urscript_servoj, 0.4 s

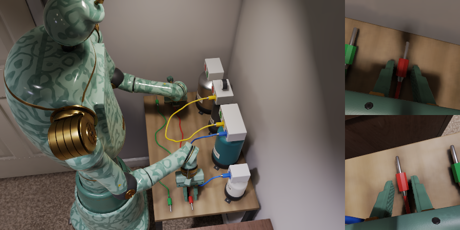R joints 17 4 -32 74 26 -120 -19, 387 -214 777, 1 -48 -87, -100 0 -2, 29. L joints 11 8 -15 79 18 -111 -40, 387 314 778, 0 47 -88, 100 0 0, 29. Torso joints 441. Base. Camera 231 -726 1998, 9 61 -79, 99 -13 1
servoj([0.2889, 0.0712, -0.5658, 1.2829, 0.4495, -2.0860, -0.3386]) # right
rq_move(188) # right
servoj([0.1884, 0.1334, -0.2647, 1.3761, 0.3144, -1.9401, -0.6902]) # left
rq_move(188) # left
set_torso([0.441])
set_base([0.000, 0.000, 0.0000])

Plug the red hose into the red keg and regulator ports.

servoj([0.2925, 0.0680, -0.5616, 1.2761, 0.4551, -2.0911, -0.3426]) # right
rq_move(255) # right
servoj([0.1887, 0.1328, -0.2637, 1.3776, 0.3149, -1.9430, -0.6903]) # left
rq_move(255) # left
